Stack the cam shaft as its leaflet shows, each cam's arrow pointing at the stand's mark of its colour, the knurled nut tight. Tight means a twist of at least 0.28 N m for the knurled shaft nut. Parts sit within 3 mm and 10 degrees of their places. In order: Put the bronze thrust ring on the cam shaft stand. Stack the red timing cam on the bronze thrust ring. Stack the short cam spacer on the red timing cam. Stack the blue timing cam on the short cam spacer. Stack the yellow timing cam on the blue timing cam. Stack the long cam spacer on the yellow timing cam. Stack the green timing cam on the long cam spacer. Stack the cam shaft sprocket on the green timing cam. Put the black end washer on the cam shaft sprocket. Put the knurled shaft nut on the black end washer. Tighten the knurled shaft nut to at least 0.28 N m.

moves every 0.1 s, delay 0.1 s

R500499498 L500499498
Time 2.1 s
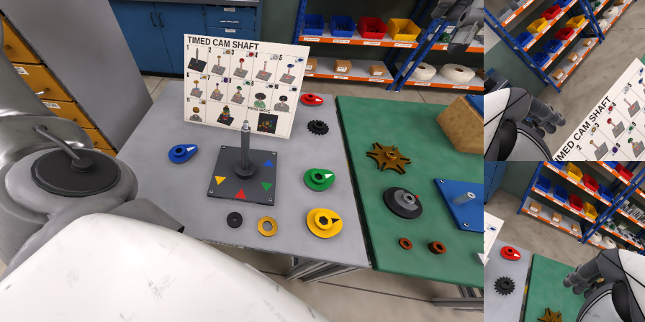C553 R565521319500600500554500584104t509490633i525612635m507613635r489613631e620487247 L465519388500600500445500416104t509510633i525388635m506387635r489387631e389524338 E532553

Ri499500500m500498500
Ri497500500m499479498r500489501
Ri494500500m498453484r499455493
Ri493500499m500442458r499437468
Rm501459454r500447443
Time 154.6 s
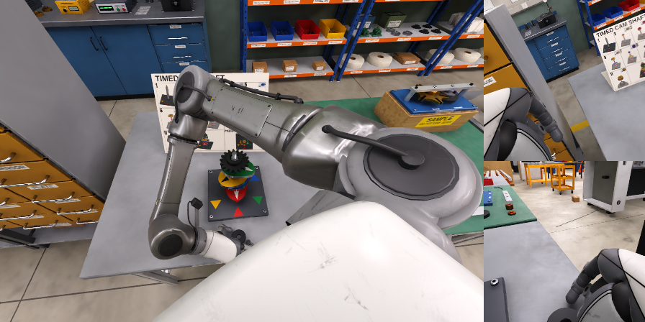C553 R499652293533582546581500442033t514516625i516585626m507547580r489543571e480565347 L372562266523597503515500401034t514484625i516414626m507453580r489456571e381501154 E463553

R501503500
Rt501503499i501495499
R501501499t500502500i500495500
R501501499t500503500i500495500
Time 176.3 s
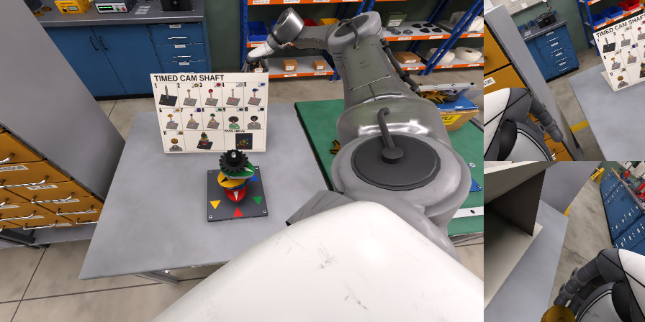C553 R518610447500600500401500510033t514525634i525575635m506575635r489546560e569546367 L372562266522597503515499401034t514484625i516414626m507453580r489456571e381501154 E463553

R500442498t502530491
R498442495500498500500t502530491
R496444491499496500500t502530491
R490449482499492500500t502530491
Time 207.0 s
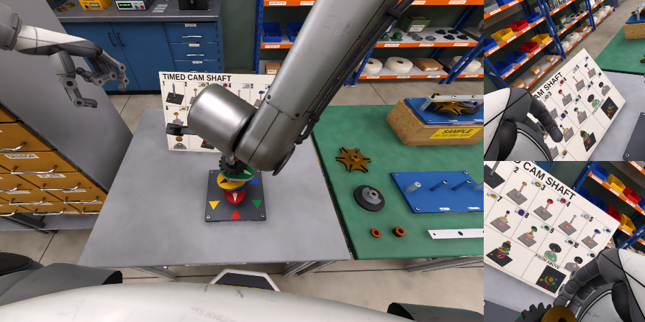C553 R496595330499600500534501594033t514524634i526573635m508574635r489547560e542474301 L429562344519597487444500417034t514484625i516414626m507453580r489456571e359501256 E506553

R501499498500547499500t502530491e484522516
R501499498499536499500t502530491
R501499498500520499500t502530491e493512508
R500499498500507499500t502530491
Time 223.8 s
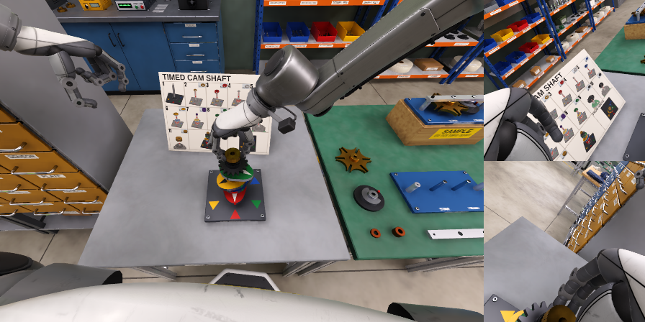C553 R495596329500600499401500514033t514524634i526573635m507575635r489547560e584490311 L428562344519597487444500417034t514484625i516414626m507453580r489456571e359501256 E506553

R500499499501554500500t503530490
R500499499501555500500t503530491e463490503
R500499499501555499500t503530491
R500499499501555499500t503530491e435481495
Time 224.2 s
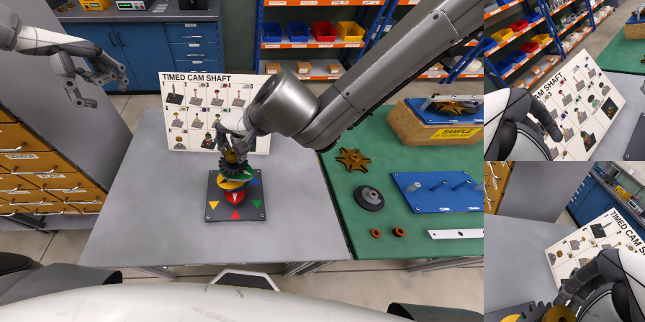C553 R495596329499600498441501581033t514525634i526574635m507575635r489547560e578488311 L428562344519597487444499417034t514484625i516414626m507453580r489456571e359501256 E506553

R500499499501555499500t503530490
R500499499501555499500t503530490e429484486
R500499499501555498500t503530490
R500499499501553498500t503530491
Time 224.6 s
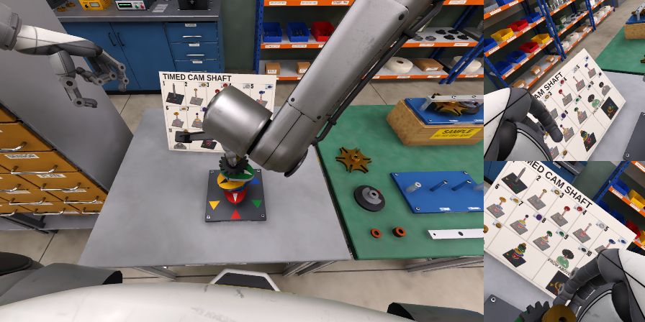C553 R496596330498600499518501598033t514525634i526574635m507575635r489547560e553481308 L429562344519597487444499417034t514484625i516414626m507453580r489456571e359501256 E506553

R500499499500546499500t503530491
R500499498500536500500t503530491
R500499498500521500500t503530491e482503497
Rt503530490
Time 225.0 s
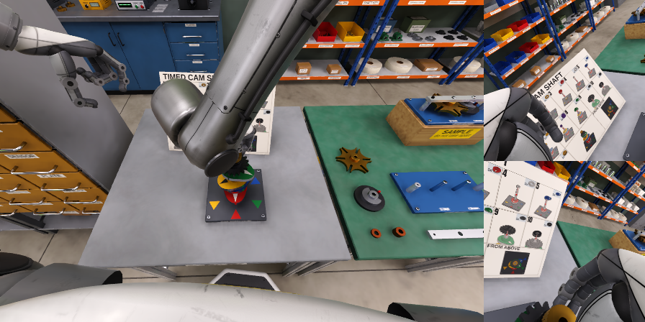C553 R496597330499600500575501566033t514525634i526574635m507575635r489547560e537481305 L429562344519597487444500417034t514484625i516414626m507453580r489456571e360501256 E506553

Rt503527492i498488497m499487495
Rt502522494i498490497m499488496
Rt502518496i498492498m499490497
R501499498500499500500t501506499i499497499m500496499
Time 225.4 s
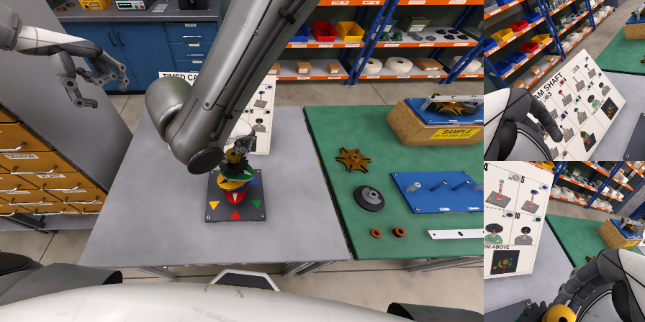C553 R496597329500600500580500561033t514525634i526574635m507575635r489547560e534481305 L429562344519597487444500417034t514484625i516414626m507453580r489456571e359501256 E506553

Rt500499500i501500500m501500500
R501499498500498500500
R500499499500496500500i500501500m500501500
R500499499500485500500t500499500
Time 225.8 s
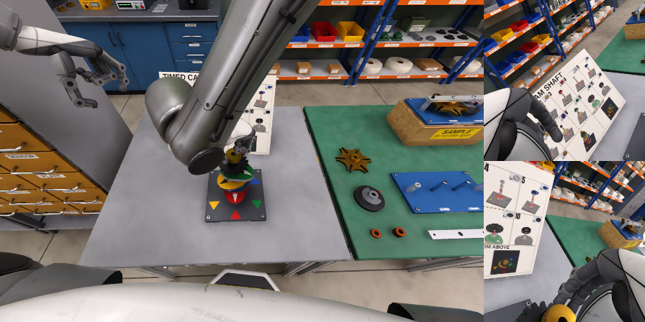C553 R496597329500600500579500561037t514523634i527575635m508577636r489547560e535481305 L429562344519597487444500417034t514484625i516414626m507453580r489456571e359501256 E506553

R500499499500472500500t500498500i499503500m500503500
R501499499500459500500t499494500i499507500m500506500r500499503
R501500499500449501500i499508500m500507499r500499506
R502500499500445501500i500505500m499504499r500499506e556507514
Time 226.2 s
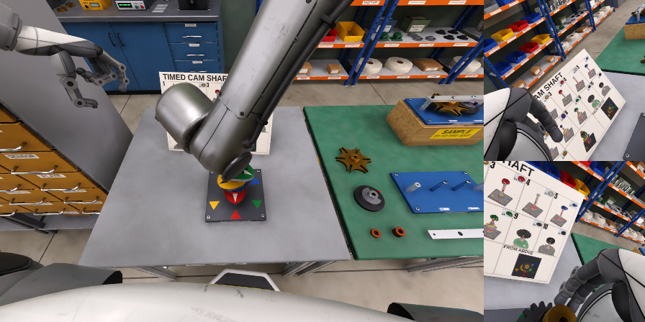C553 R496596330501600500552499586043t514521634i526579636m508580636r489546561e541480306 L429562344519597487444500417034t514484625i516414626m507453580r489456571e359501256 E506553

R502500498500444501500t500499500r500499506
R501499498500444501500r500498505e569519514
R501499498500444501500e569521509
R502500499499444501500r500499502e562520504
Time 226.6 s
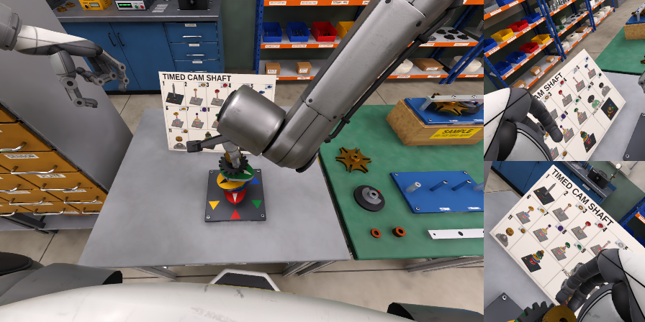C553 R495596330501600500484500599051t513517634i526584635m507584635r489545568e565484310 L429562344519597487444500417034t514484625i516414626m507453580r489456571e359501256 E506553

R502500499499443502500
R502499499499443502500
R502499500500444501500
R501499500499444501500
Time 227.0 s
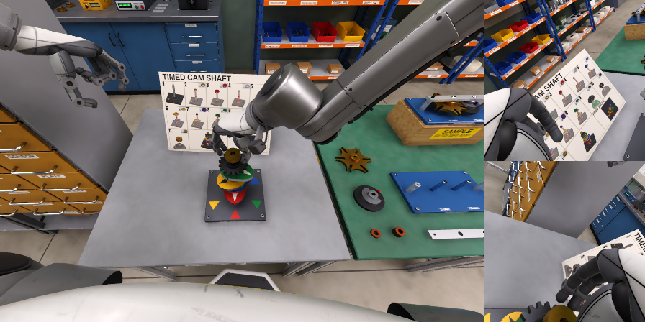C553 R495597329501600500412500547051t513517634i526584636m507584635r489543571e585490310 L428562344519597487444500417034t514484625i516414626m507453580r489456571e359501256 E506553

R500499500499444501500e484507510
R501499500499444500500
R502500500499444500500
R502500500499444500500
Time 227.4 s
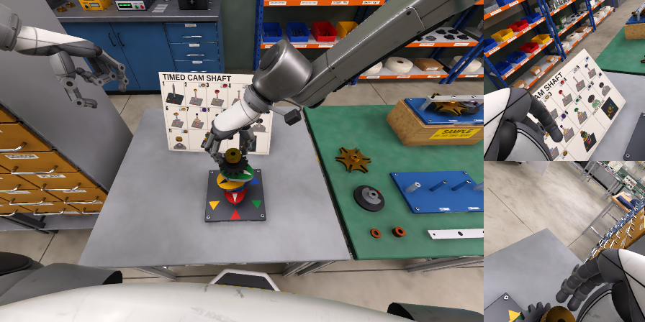C553 R495596329500600501405500468051t513517634i526584636m507584635r489543571e580491313 L428562344519597487444500417034t514484625i516414626m507453580r489456571e359501256 E506553

R501499499499444499500
R500499499500444499500
R500499499500444499500
R500499499500443499500e450512505
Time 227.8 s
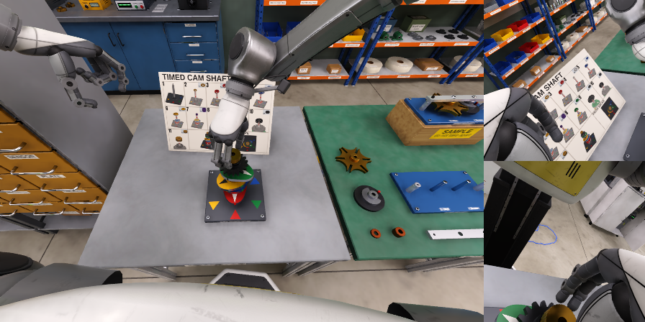C553 R495596329499600501458500409051t513517634i526584636m507584635r489543571e565498319 L429562344519597487444500417034t514484625i516414626m507453580r489456571e359501255 E506553

R500499499500443498500
R500500499500444498500
R500499498500444498500e458500493
R501499498501444499500
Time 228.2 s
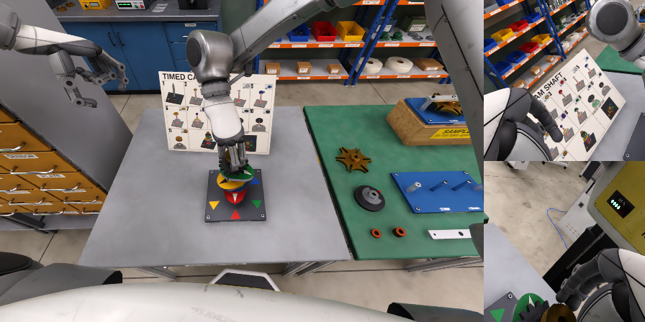C553 R496596329499600500537500407051t513517634i526584636m507584635r489543571e547501320 L429562344519597487444500417034t514484625i516414626m507453580r489456571e359501255 E506553

R501499499501444499500e468489487
R500499499501444499500
R500499498501444499500
R500499498501444499500
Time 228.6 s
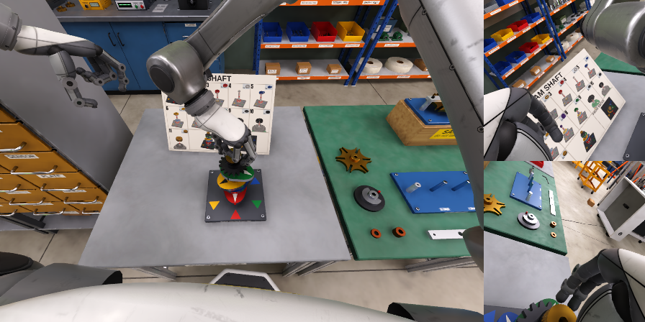C553 R496597329499600500589501454051t513517634i526584636m507584635r489543571e535496316 L429562344519597487444500417034t514484625i516414626m507453580r489456571e359501255 E506553

R501498499501444499500e495480485
R501498499501444500500
R500498499501445500500
R500499498501452500500
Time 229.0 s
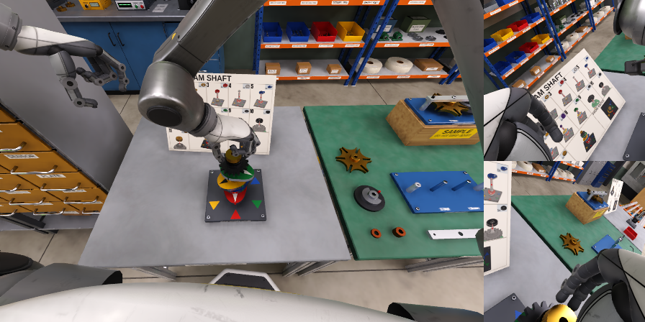C553 R496596330499600500591501542051t513517634i526584635m507584635r489543571e535488310 L429562344519597487444500417034t514484625i516414626m507453580r489456571e359501256 E506553

R500499498501463500500e511488494
R501499499501479500500
hold
R500499499500499500500
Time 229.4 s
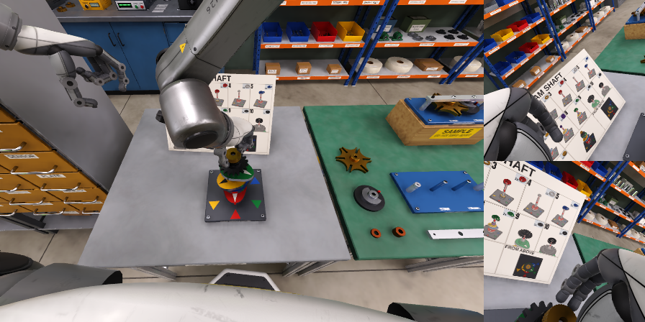C553 R496596330500600500556500583051t513517634i526584636m507584635r489543571e539483308 L429562344519597487444500417034t514484625i516414626m507453580r489456571e359501256 E506553

hold
hold
R501499498500501500500t500502500i500498500m500499500
Rt501505500i500495500m500495500
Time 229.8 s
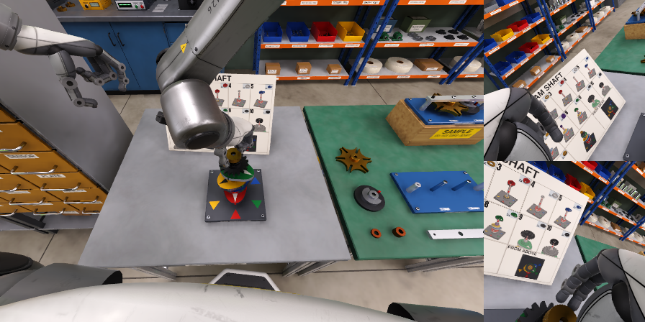C553 R495596330500600500556500583051t513517634i526584636m507584635r489543571e539483308 L429562344519597487444500417034t514484625i516414626m507453580r489456571e359501256 E506553

R501499499500501500500i500495500
R501499499500503500500t501504500i500495500m500495500
R501499499500513500500t501504500i500495500m500496500
R501500499500525500500i500495500m500496500
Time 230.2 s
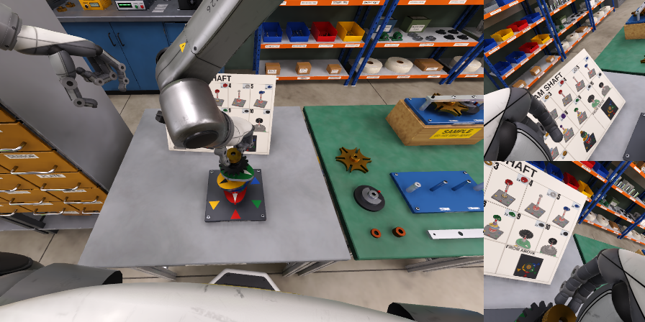C553 R495596330500600500558500582041t514522634i526579636m507579635r489543571e539483308 L429562344519597487444500417034t514484625i516414626m507453580r489456571e359501256 E506553

R501500499500538500500t501503500i499494500m500496500
R501500499500546500500t500504499i499497499m500498499e485517508
R501500499500550500500t501516497i499493498m500493498r500500498
R501500498500551500500t502527493i498488497m500488496r500500497
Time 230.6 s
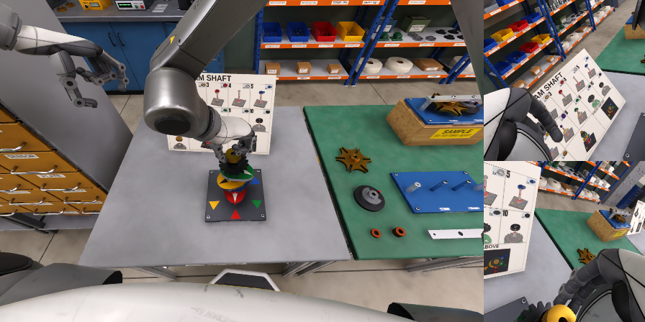C553 R496596330500600500586500552037t514523634i526575636m507577635r489543571e534488310 L429562344519597487444500417034t514484625i516414626m507453580r489456571e359501256 E506553

R501499498500550500500t502529491i498486496m499486495r500500497
R501500498500550501500t503529491i498484496m499484495r500500497e505519513
R501500498500550501500t502529491r500500497
R501499498500551501500t502528491r500500497
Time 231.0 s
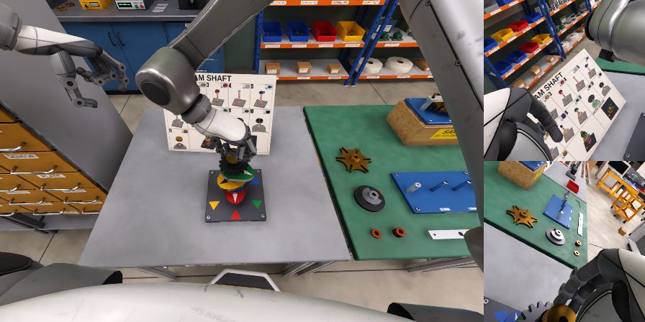C553 R496596329500600501596500471033t515526634i526575635m506577635r489543567e534496315 L429562344519597487444500417034t514484625i516414626m507453580r489456571e359501255 E506553

R501500498499551501500t502528491r500501497e521513513
R501500498499550501500t502529491r500501497
R500499498500550501500t502526492i497487496m500487495r500501497
R500500498500551501500t502529491i497485496m500485495
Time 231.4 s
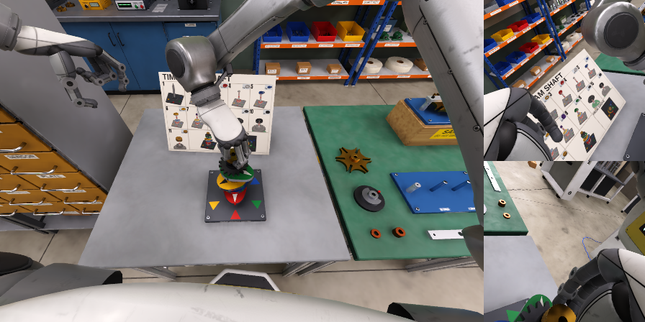C553 R496597329500600500551500414033t515526634i527574635m506576635r489544563e543500319 L429562344519597487444500417034t514484625i516414626m507453580r489456571e359501255 E506553

R501500498500551501500t502529491r500501498e537499503
R501499499500551501500t502529491
R500499499500551501500t503529491r500502499
R500500499500550501500t503529491
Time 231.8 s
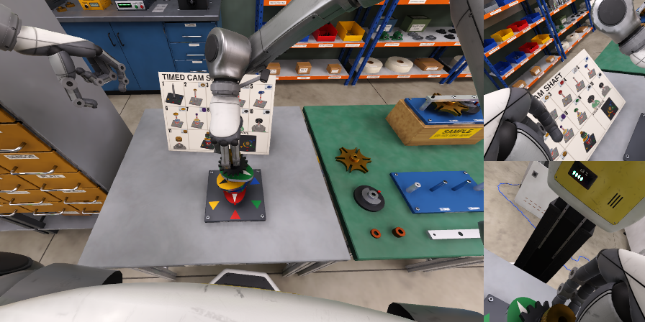C553 R495597329501600500480501402032t514526634i528574635m507575635r489545561e558499320 L429562344519597487444500417034t514484625i516414626m507453580r489456571e359501255 E506553

R501499499500543501500t503530490m499486495e534492492
R501499499500533501500t503530490
R500499499500519501500t503530491
Rt503530490
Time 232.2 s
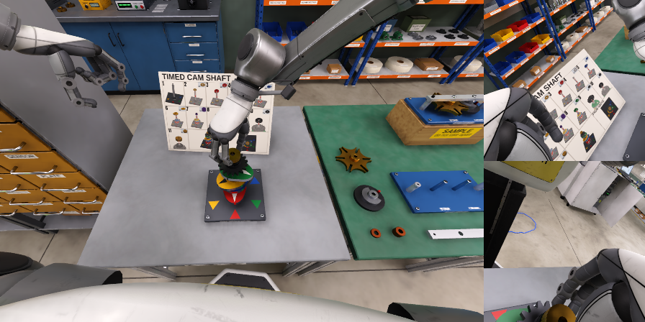C553 R495596330501600500428500431032t514526634i528573635m506575635r489547560e571495317 L428562344519597487444500417034t514484625i516414626m507453580r489456571e359501255 E506553

Rt503530490
Rt503530490
R500499499501503501500t503530490i495486496
R500500499501515501500t503530490
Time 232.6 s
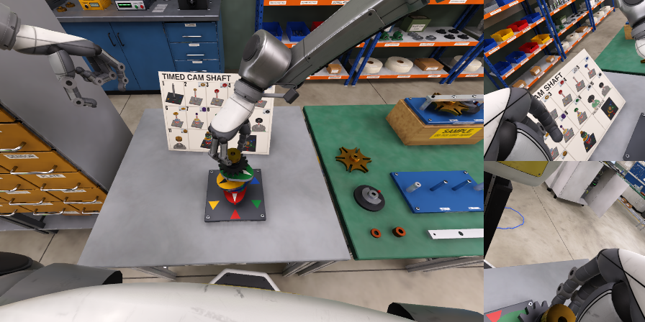C553 R495596329500600500424500435032t514526634i528573635m506575635r489547560e573495317 L428562344519597487444500417034t514484625i516414626m507453580r489456571e359501255 E506553

R500500499500527500500t503530490
R500499499500534500500t503530490m500487495
R500499499500533501500t503530490
R501499499501521501500t503530490
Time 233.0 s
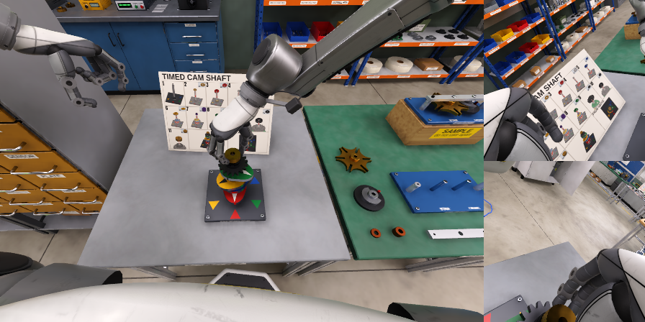C553 R495596329500600499407500462032t514525634i527573635m506574635r489547560e579493314 L428562344519597487444500417034t514484625i516414626m507453580r489456571e359501256 E506553

R501499500501509500500t503531490
R500499500t503530490
Rt503530490
Rt502523494i497489497m500490497
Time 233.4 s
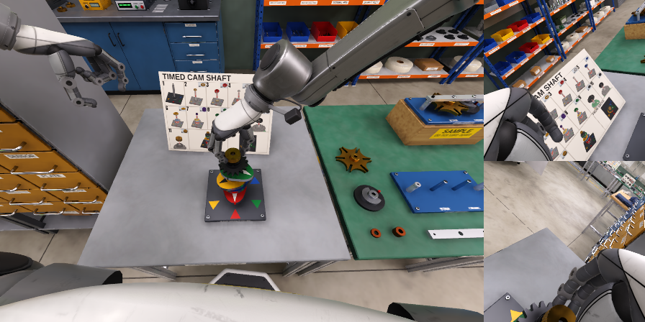C553 R495596329500600500402500480033t514525634i527573635m507575635r489547560e582492313 L428562344519597487444500417034t514484625i516414626m507453580r489456571e359501256 E506553

Rt501508499i499496499m500496499
Rt500499500i500501500m500501500
R500498500
R501497499i499501500m500501500
Rt500500499m500501500
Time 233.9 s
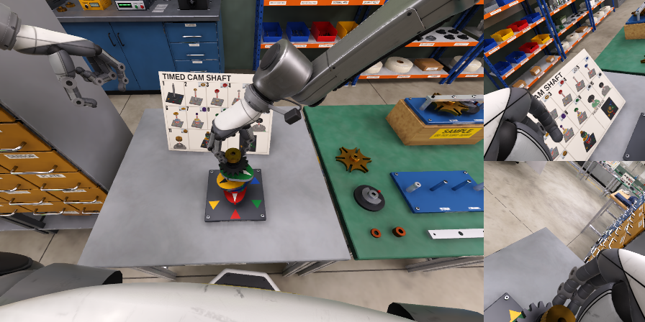C553 R495596330500600500402500480037t514523634i528575636m507576635r489547560e582491312 L428562344519597487444500417034t514484625i516414626m507453580r489456571e359501256 E506553

Rt500498500i500502500m500503500
Rt499495500i500507500m500506500r500499503
Rt499493500i499511499m500509500r500499505
Rt499492500i499511500m500511500r500499506
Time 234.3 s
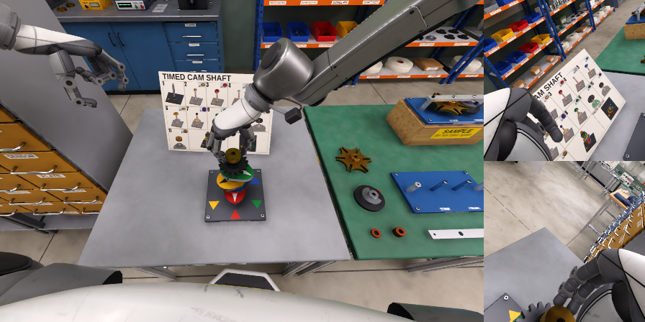C553 R495596329500600500402500481042t514521634i527578636m507579635r489547561e582491312 L429562344519597487444500417034t514484625i516414626m507453580r489456571e359501255 E506553

Rt499492500i499509500m500510500r500499506
Rt499495500m500505500r500499505
R501499499r500498504
Rt501505500i500498500m500498500
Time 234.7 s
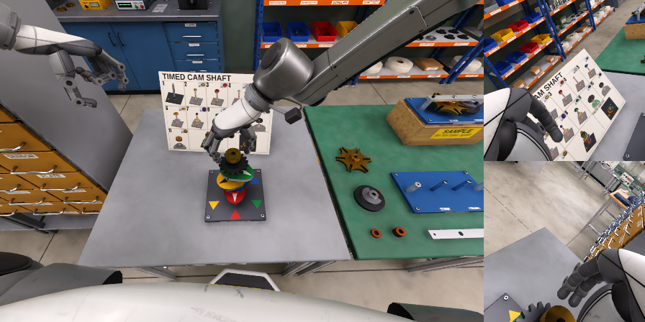C553 R495596329500600500402500481063t512511634i526591635m507591635r489545569e582491312 L429562344519597487444500417034t514484625i516414626m507453580r489456571e359501255 E506553

Rt501506500i500495500m500495500
R501499499500501501500m500495500r500500501
Rt501504500i500495500m500495500
R501500499500503500500t501504500i500495500m500495500
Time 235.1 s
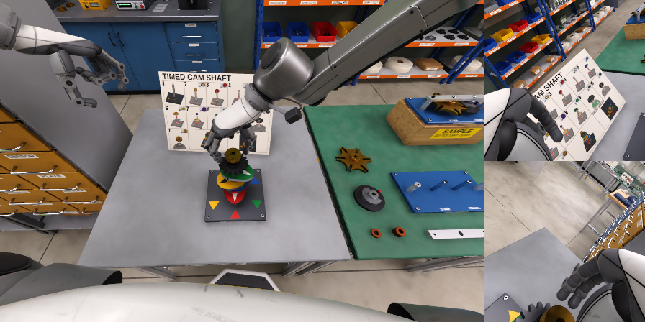C553 R495596329500600500402500481054t513516634i526587635m507587635r489543571e583491312 L429562344519597487444500417034t514484625i516414626m507453580r489456571e359501255 E506553

R501500498500510500500i500495500m500495500
R501499498500519500500t501503500i500495500m500495500
R501499498500529500500t501503500i500495500m500495500
R501499498501536500500t501504500i500495500m500495500
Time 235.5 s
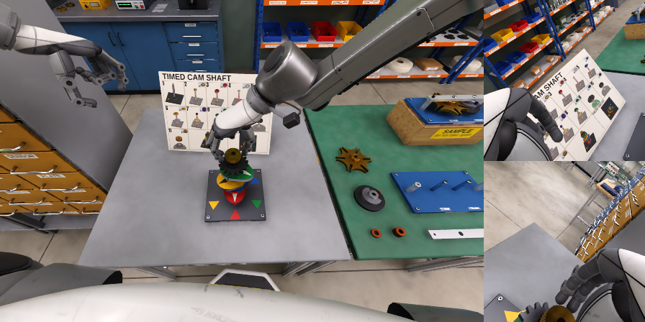C553 R495596329500600500400500496045t514520634i526581636m507581635r489544572e584491311 L429562344519597487444500417034t514484625i516414626m507453580r489456571e359501255 E506553

R501499499501539500500i500495500m500495500
R501498499501538500500t501504500i500495500m500495500
R501499498501533500500t500499500i500494500m500495500
R500499498501526500500t500506499i499497499m500497499r500500499
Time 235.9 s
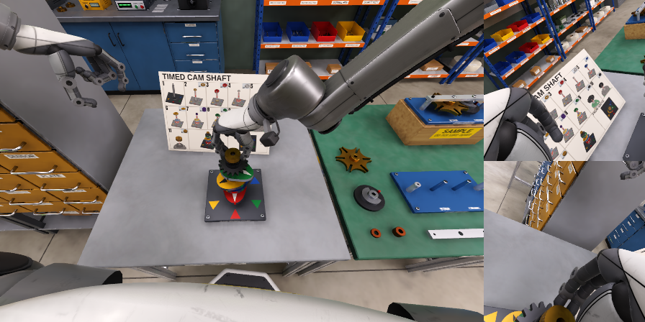C553 R495596330500600499412500548037t514522634i526576636m507576636r489544572e585489310 L428562344519597487444500417034t514484625i516414626m507453580r489456571e359501256 E506553

R501500498501515500500t501518496i498493498m499491496r500500497
Rt503529492i498489496m499487494
R502499499t502527493r500500497
R501499500500500500500t502528492i498487497m500486495r500500497
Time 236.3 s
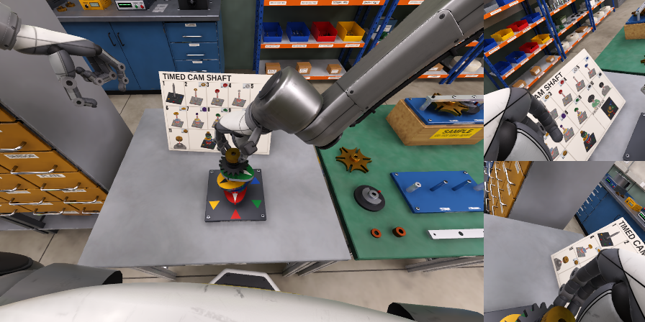C553 R495596329500600500426500568034t514524634i526574635m507575635r489544570e583489310 L429562344519597487444500417034t514484625i516414626m507453580r489456571e359501256 E506553

Rt502528492r500500497
Rt502528492r500500497
R501499499500503500500t502528491i498487496m499486495r500501497
R501499499500513500500t502528491r500501497
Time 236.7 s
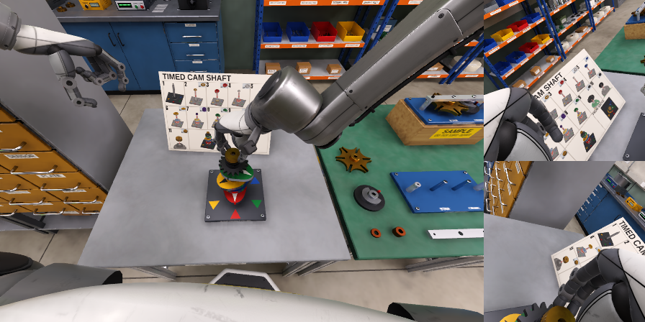C553 R495596330500600500426500567033t514525634i526574635m507575635r489544566e583489310 L429562344519597487444500417034t514484625i516414626m507453580r489456571e359501256 E506553

R501499499500527500500t502528491r500501497e476492501
R501499499500540500500t502528491r500501497
R500499499501548500500t502528492e444482496
R500499497501545500500t502529491r500501499
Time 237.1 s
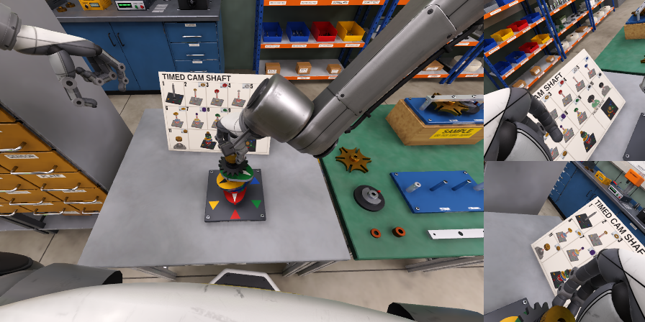C553 R495596330499600499453500588033t514524634i527573635m507574635r489545562e574486311 L428562344519597487444500417034t514484625i516414626m507453580r489456571e359501256 E506553

R500499498501537499500t502529491r500501499
R502499498500522499500t502529491
R503499499500509499500t502528491i497490497
Rt502527492i497490497m499483494
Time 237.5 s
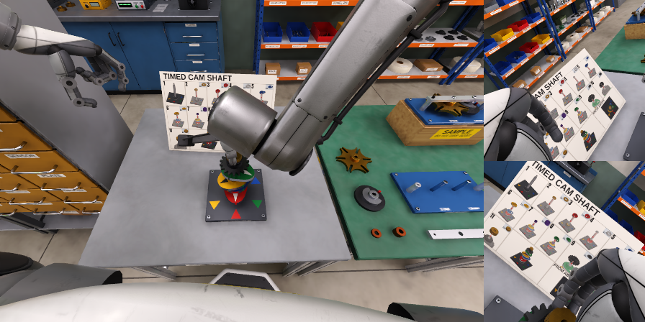C553 R495596329499600500501500600032t515526634i527571635m507576635r489546560e558481309 L429562344519597487444500417034t514484625i516414626m507453580r489456571e360501256 E506553

Rt502527492
R504499499500504499500t502527492
R504499500500521499500t502527492e473493492
R504499500500539500500t502527492e456491488
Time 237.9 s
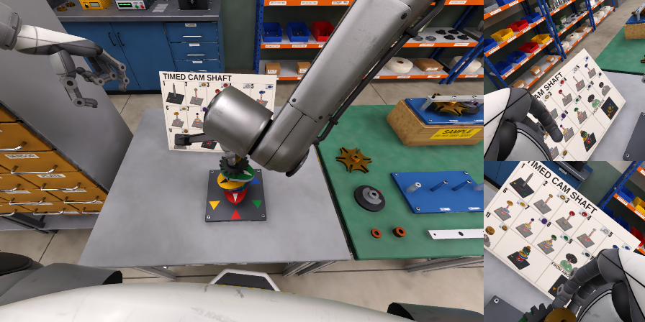C553 R495596329499600500504500600032t515526634i527571635m507576635r489546560e556481308 L429562344519597487444500417034t514484625i516414626m507453580r489456571e360501256 E506553

R504499499500548500500t502528492e452495487
R502499498500546499500t502528491
R502499498500530499500t502529491m500485494
R504500496500513499500t502528491
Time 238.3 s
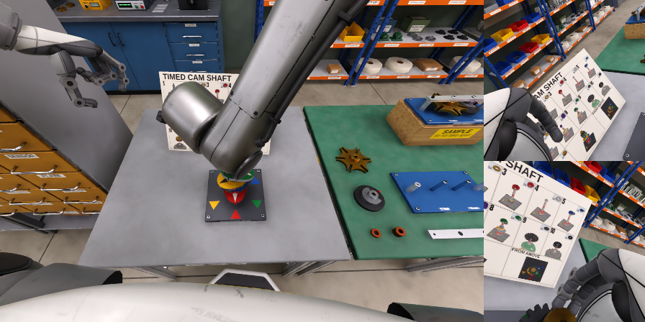C553 R495596330499600501559500581032t514525634i527571635m507576635r489546560e540479304 L429562344519597487444500417034t514484625i516414626m507453580r489456571e360501256 E506553

Rt502527492m499483494
Rt502527492
Rt501521495i498492498m499487496
Rt500507499i499497500m500495499
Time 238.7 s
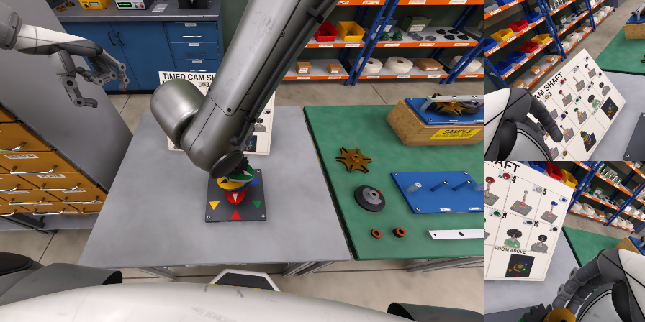C553 R495596330499600501567500574032t514525634i527572635m508576635r489546560e537479303 L429562344519597487444500417034t514484625i516414626m507453580r489456571e360501255 E506553

Rt500499500i500501500m500501500
hold
hold
Rt500500499i500500499m500501500
